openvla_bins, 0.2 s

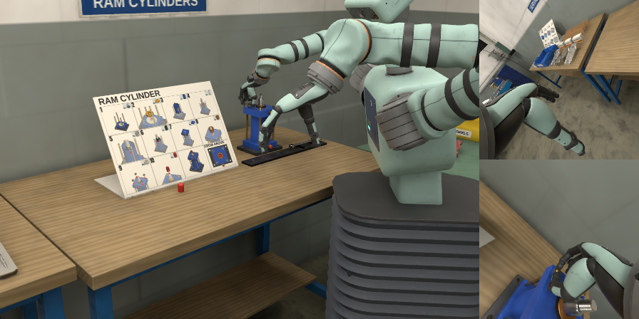R 30 -187 1812, -1 95 32, -58 -27 77, 2, tips 16 29 89, 17 51 91, 5 37 58. L 89 -27 894, -1 94 33, 96 -8 25, 81, tips 13 10 103, 18 -89 104, 3 -90 105. Base. Camera 576, 1 -94 -33

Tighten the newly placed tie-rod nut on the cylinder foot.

128 128 128 127 196 152 0 128 126 130 127 130 130 128 128 127 128 128 128 128 128 128 255 128 128 128 128 128 128 128 128 128 128 128 128
